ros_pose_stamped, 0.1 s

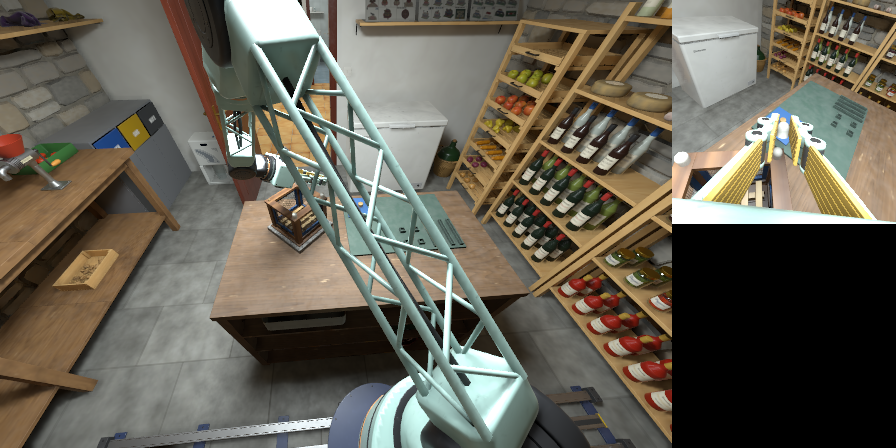R 859 207 1139, 43 -73 -54, -84 -54 6, 18. Base. Head -5 47. Camera 60 203 1707, 68 -5 -73, -8 -100 0
pose: {position: {x: 0.8592, y: 0.2071, z: 1.1390}, orientation: {x: 0.775, y: -0.409, z: 0.410, w: 0.254}}
gripper: {position: 0.0184}
base: {forward: 0.0000, left: 0.0000, turn_left: 0.000}
head: {pan: -0.080, tilt: 0.816}

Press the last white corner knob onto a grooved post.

pose: {position: {x: 0.8572, y: 0.2601, z: 1.1497}, orientation: {x: 0.742, y: -0.399, z: 0.458, w: 0.283}}
gripper: {position: 0.0000}
base: {forward: 0.0000, left: 0.0001, turn_left: 0.000}
head: {pan: -0.082, tilt: 0.816}
